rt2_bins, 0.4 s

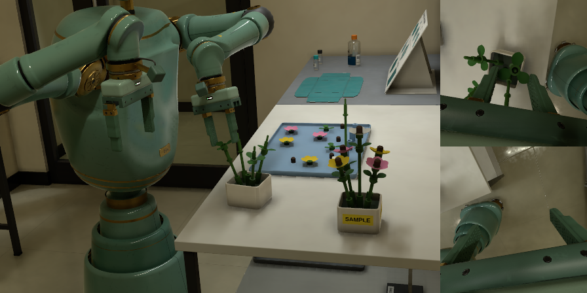R 361 -441 1083, 0 0 -100, 0 -100 0, 110. L 409 -132 973, 22 -14 -96, -97 4 -23, 48. Base. Camera 1047 -1427 1457, -42 84 -33, 90 42 -8

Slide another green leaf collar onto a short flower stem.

0 128 128 128 128 128 128 0 128 129 125 128 128 128 168 128 128 128
